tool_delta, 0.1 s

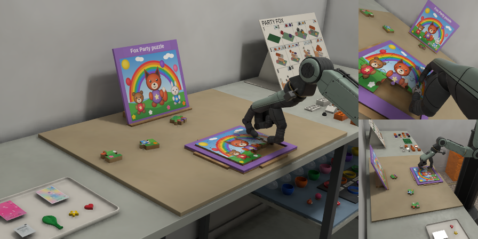R 272 558 1374, -1 100 -3, -72 1 70, 21, tips 23 28 129, 23 82 131, 8 54 75, -13 52 67. Base. Camera 585, 2 35 94, 100 -6 0

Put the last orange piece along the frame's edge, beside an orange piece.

R500500501500500500485t500511496i502488495m500499501r500499501 B500500500
